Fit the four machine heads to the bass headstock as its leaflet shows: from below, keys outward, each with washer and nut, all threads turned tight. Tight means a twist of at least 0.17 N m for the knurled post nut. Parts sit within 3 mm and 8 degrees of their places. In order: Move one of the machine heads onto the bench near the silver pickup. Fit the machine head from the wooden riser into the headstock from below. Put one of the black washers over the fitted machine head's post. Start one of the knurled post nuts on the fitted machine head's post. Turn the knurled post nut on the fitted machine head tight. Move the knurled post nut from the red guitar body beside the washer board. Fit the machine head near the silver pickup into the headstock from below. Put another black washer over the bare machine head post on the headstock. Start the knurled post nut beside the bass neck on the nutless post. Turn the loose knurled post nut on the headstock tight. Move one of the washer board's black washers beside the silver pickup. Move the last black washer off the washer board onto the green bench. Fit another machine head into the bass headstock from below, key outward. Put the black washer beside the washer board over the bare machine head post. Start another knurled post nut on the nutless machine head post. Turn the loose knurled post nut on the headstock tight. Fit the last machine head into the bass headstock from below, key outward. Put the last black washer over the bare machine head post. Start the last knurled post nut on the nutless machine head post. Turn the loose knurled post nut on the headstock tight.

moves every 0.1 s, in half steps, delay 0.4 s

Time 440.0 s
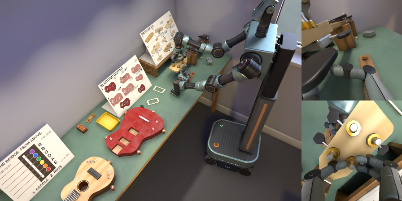C548 R535840661500600500400500491016t500482629i512514630m488516631e610800640 L555861651542521588580536453055t500472607i512401632m488400631e588810560

R502496501502454501500t500499500i500501500m500501500
R502498501500410500500t500498500i500502500m500502500
R502498501500388500500t500497500i500504500m500504500
R502496501500384500500t500496500i500504500m500504500
R504496499500382500500i500503500
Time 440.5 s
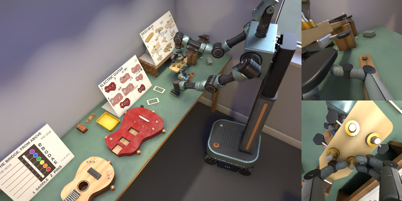C548 R535839661500600501401500487017t500482629i512515631m488516631e610800640 L555861651542521588580536453055t500472607i512401632m488400631e588810560

R505496497500382500500t500499500i500503500m500502500
R503498497500382500500
R503496497500386500500
R503496499502414501500
R503498499502460501500
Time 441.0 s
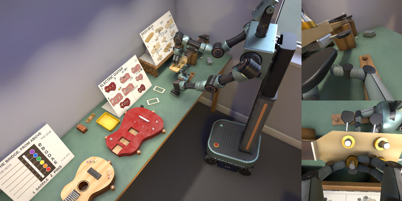C548 R535839661500600500458500409026t500477629i512519631m488520631e610800640 L555862651542521588580537453055t500472607i512401632m488400631e588810560

R503498499500488500500
hold
Rt500502500i500499500m500499500
R503498497500500500500t500506500i500495500m500495500
R503496497500496500500
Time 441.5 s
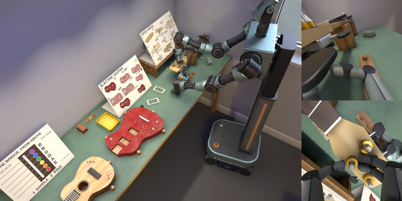C548 R535839661500600500527500404027t500477630i512521631m488521631e610800640 L555862651542521588580537453055t500472607i512401632m488400631e588810560

R503498499500494500500t500504500i500495500m500495500
Rt500499500i500498500m500498500
R503500497502524501500t500505496i500496497m500495497
R503498497502564501500t500510494i500493496m500491495
R503498499500590500500t500510494i500493496
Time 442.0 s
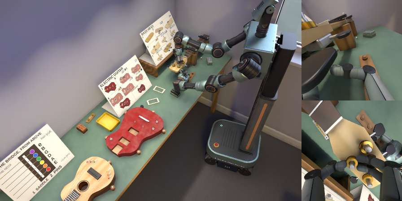C548 R535839661500600500530500405019t500481630i512517631m488517631e610800640 L555862651542521588580537453055t500472607i512401632m488400631e588810560

R503498499500598500500t500511495i500492497m500490496
R503498499500600500500
R503498499499598502500t500511494i500491496m500489495
R503498499499600502500t500512493m500488494
R503498499500600500500i500490495
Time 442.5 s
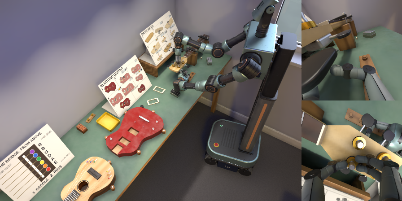C548 R535840661500600500483500401016t500482629i512515630m488516630e610800640 L555861651542521588580537453055t500472607i512401632m488400631e588810560

R503498499500600500500
R503498499500598500500
R503498499500576500500t500511494i500492496m500490494
R502498501500536500500t500509495i500493496m500491495
Rt500508496i500494497m500492496
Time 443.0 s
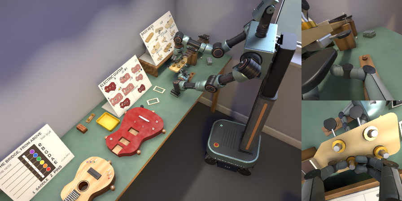C548 R535840661500600500412500452016t500482629i512515630m488516631e610800640 L555861651542521588580537453055t500472607i512401632m488400631e588810560

Rm500491496
Rt500509495i500493496m500491495
Rt500504498i500497499m500496498
R502496501t500499500i500501500m500501500
R502496501500470500500t500498500i500502500m500502500
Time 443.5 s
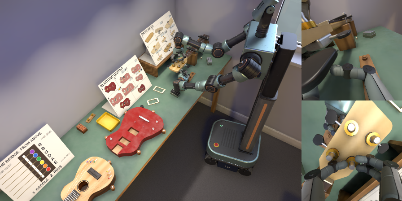C548 R535840661500600500400500494016t500482629i512515630m488516631e610800640 L555861651542521588580536453055t500472607i512401632m488400631e588810560

R503498499500424500500t500497500i500503500m500503500
R503498499502394501500t500496500i500504500m500504500
R503498499502384501500
R505496497500384500500t500499500i500503500m500503500
R505496497500384500500m500501500
R503498499500382500500
R503498499500382500500
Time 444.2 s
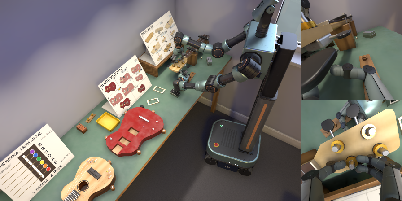C548 R535840661500600501419500441024t500478629i512518630m488519631e610800640 L555861651542521588580537453055t500472607i512401632m488400631e588810560

R503496499500398500500
R503496499502438501500
hold
R503498497500498500500
hold
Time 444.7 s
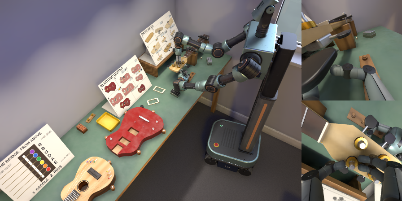C548 R535839661500600500511500401026t500478629i512521630m488521631e610800640 L555862651542521588580537453055t500472607i512401632m488400631e588810560

R504496499
Rt500506500i500495500m500494499
R503496499500496500500
R503498499500492500500i500495500m500495500
Rt500498500i500495500m500496500
R503500497500510500500t500503498i500497499m500497499
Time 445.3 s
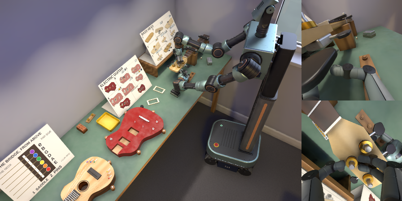C548 R535839661500600500528500404026t500478629i512521630m488521631e610800640 L555862651542521588580537453055t500472607i512401632m488400631e588810560

R503500497500548500500t500509494i500493496m500493496
R503500499500582500500t500515491i500490494m500489493
R503500499500598500500
R503498499500598500500t500515492i500489494m500487493
R503498499500600500500m500487494
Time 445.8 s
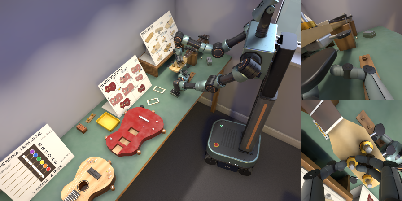C548 R535839661500600500528500404018t500481629i512515631m488515631e610800640 L555861651542521588580537453055t500472607i512401632m488400631e588810560

R503500499500598500500t500514493m500488494
R503500499502600501500t500513493i500490495
R502500501502600501500
R502500501500600500500t500512494
R502500501500586500500m500489494
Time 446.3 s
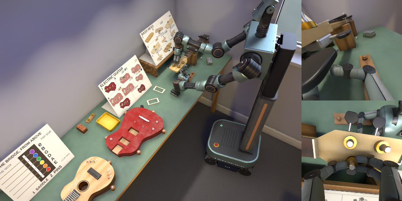C548 R535839661500600500448500415016t500482629i512515630m488516631e610800640 L555861651542521588580537453055t500472607i512401632m488400631e588810560

R502500501500552500500i500491495
hold
R502500501499502502500
hold
R502500501500500500500
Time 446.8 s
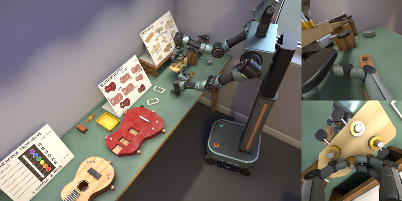C548 R535839661500600500401500486016t500482629i512515630m488516631e610800640 L555861651542521588580536453055t500472607i512401632m488400631e588810560

hold
hold
R502498501t500508497i500494497m500493497
R502498501500492500500t500502499i500498499m500498499
R502498501500452500500t500499500i500501500m500501500
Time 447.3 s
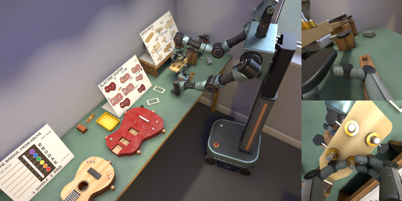C548 R535839661500600500400500493016t500482629i512515630m488516631e610800640 L555861651542521588580536453055t500472607i512400632m488400631e588810560

R502498501500408500500t500497500i500503500m500503500
R502498501500386500500t500496500i500504500m500504500
R503498499500386500500i500504500m500504500
R504496499500384500500i500503500m500503500
R505496497500384500500i500502500
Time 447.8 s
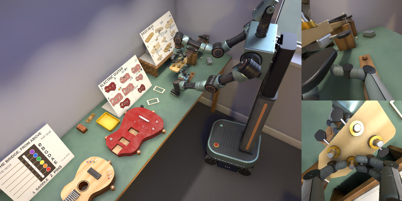C548 R535839661500600500404500471018t500481629i512516631m488516631e610800640 L555861651542521588580536453055t500472607i512400632m488400631e588810560

R503498499500384500500
R503498499500384500500
R503496499500412500500t500501500
R503496497500458500500
R503496497499490502500
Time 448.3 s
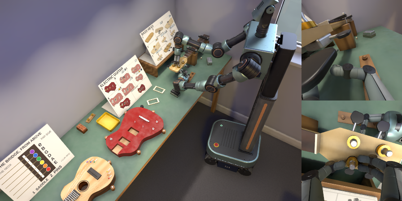C548 R535839661500600500478500403026t500477629i512520631m488521631e610800640 L555862651542521588580537453055t500472607i512401632m488400631e588811560

hold
R504498499502500501500
hold
hold
Ri500499500m500499500
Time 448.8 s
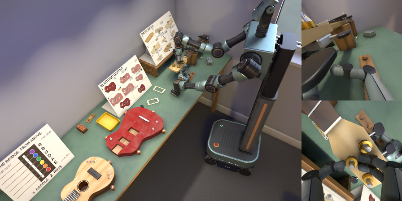C548 R535839661500600500528500404026t500478629i512521631m488521631e610800640 L555862651542521588580537453055t500472607i512401632m488400631e588811560

R503496499500496500500t500505501i500495500m500495500
R503498499500494500500
R503498499500494500500t500504500i500495500m500495500
R503500497500504500500t500499500i500500499m500500499
R503500497500544500500t500505496i500496497m500496497
R503500497500586500500t500511493i500491495m500491495
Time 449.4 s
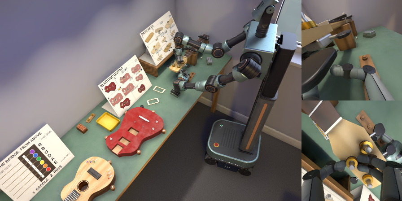C548 R535839661500600501529501404021t500480630i512518631m488518631e610800640 L555862651542521588580537453055t500472607i512401632m488400631e588810560

R503498499499604502500t500515491i500489495m500488494
R503498499499610502500
R503498499500610500500t500515492i500488495m500487494
R503498499500610500500
R503498499500612500500
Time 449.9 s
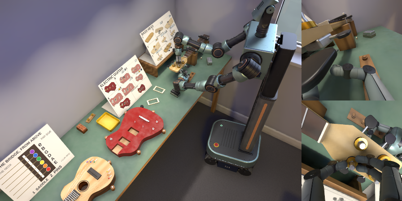C548 R535840661500600500490500400017t500482629i512515629m488516630e610800640 L555862651542521588580537453055t500472607i512401632m488400631e588811560

R503500499500604500500t500514492
R502500501500566500500t500513492i500489494m500488494
Rt500513493i500490495
Rt500512493m500489494
hold
